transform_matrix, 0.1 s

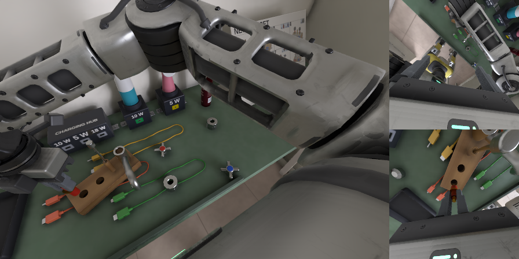R 373 149 103, -1 0 -100, -52 -85 0, 13. L 260 69 443, 0 -1 -100, 51 -86 1, 110. Base. Head -30 50. Camera 107 -39 463, 55 -32 -77, -51 -86 0
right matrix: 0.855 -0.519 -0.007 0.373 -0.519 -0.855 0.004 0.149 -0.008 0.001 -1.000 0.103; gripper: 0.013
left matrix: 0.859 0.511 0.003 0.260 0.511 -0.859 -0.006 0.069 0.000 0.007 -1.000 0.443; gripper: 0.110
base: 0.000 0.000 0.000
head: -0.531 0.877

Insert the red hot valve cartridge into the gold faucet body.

right matrix: 0.855 -0.518 -0.007 0.349 -0.518 -0.855 0.002 0.169 -0.007 0.002 -1.000 0.124; gripper: 0.000
left matrix: 0.859 0.512 0.004 0.260 0.512 -0.859 -0.006 0.070 0.000 0.007 -1.000 0.443
